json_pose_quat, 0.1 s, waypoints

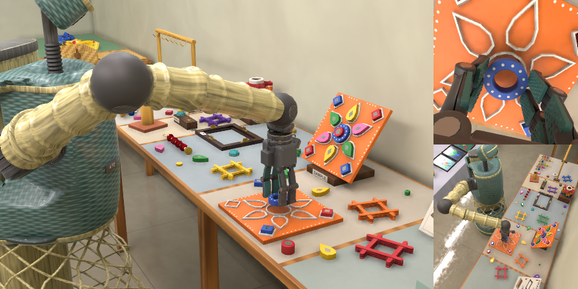R 701 0 859, 0 0 -100, 78 -63 0, 55. Base. Camera 1026 -1325 1487, -33 88 -34, 94 34 -3
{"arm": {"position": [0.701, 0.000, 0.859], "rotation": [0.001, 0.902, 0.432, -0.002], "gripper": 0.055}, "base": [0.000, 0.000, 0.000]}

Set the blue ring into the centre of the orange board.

{"arm": {"rotation": [0.001, 0.901, 0.433, -0.002], "gripper": 0.050}}
